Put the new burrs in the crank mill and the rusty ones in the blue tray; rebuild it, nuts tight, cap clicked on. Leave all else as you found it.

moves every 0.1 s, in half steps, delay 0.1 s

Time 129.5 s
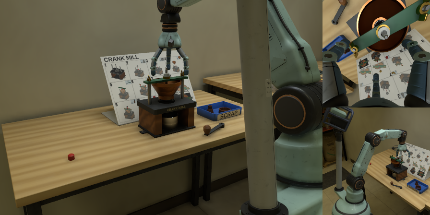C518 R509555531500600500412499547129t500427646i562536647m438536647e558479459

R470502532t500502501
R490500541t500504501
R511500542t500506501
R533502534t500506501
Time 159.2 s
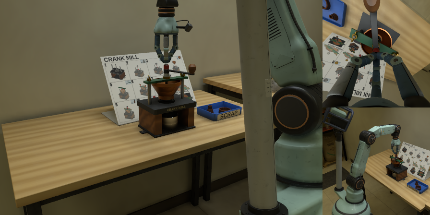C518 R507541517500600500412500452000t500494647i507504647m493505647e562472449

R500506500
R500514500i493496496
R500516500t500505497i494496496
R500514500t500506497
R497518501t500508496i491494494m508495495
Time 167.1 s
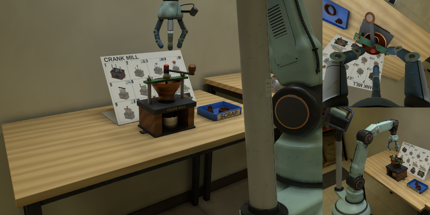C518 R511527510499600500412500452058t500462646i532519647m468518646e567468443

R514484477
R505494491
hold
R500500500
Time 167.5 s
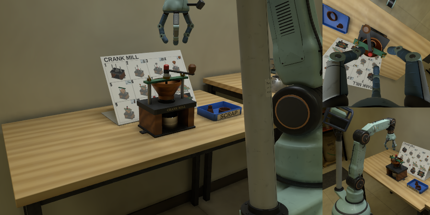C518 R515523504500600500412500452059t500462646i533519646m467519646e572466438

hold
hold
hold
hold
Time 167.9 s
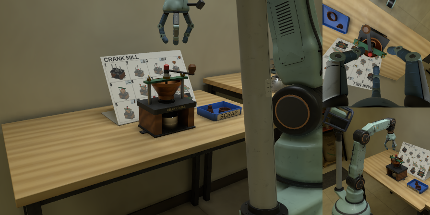C518 R515523504500600500412500452059t500462646i533519646m467519646e571466438

hold
hold
hold
hold
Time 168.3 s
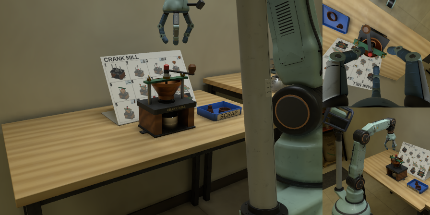C518 R515523504500600500412500452059t500462646i533519646m467519646e571466438

done
